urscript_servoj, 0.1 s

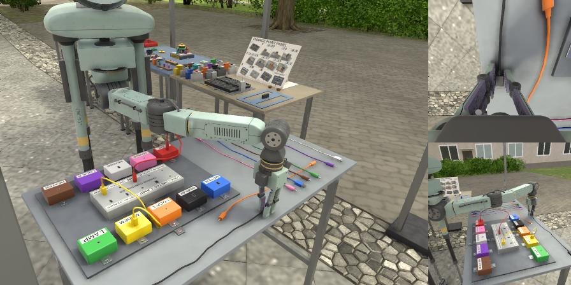R joints -14 94 -89 33 -88 94 -62, 833 365 23, 0 0 -100, -94 -33 0, 17. Torso joints 618. Base. Camera 1465 -74 628, -82 34 -46, 37 93 3
servoj([-0.2495, 1.6441, -1.5572, 0.5805, -1.5396, 1.6407, -1.0805])
rq_move(218)
set_torso([0.618])
set_base([0.000, 0.000, 0.0000])

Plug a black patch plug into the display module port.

servoj([-0.2187, 1.6894, -1.5380, 0.6346, -1.5179, 1.6803, -0.9313])
rq_move(226)
